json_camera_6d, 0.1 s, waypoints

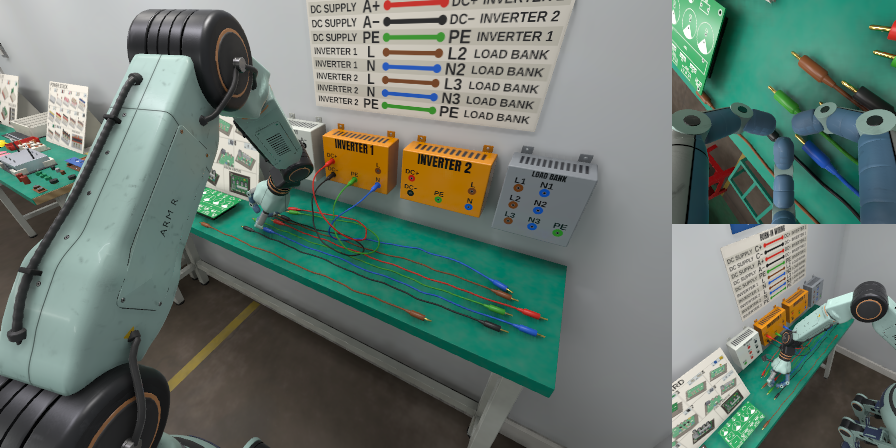R -211 -22 889, -46 47 75, 68 73 -3, 16, tips 0 -16 132, 14 8 133, -14 8 133. Camera 519, -6 -81 -58
{"arm": {"position": [-0.211, -0.022, 0.889], "rotation": [0.563, -0.501, 0.657, 0.684, 0.729, -0.031], "gripper": 0.016, "thumb": [0.000, -0.016, 0.132], "index": [0.014, 0.008, 0.133], "middle": [-0.014, 0.008, 0.133]}}

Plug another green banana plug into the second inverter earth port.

{"arm": {"position": [-0.211, -0.017, 0.903], "rotation": [0.569, -0.509, 0.646, 0.684, 0.729, -0.028], "gripper": 0.016, "thumb": [0.000, -0.016, 0.132], "index": [0.014, 0.008, 0.132], "middle": [-0.014, 0.009, 0.133]}}
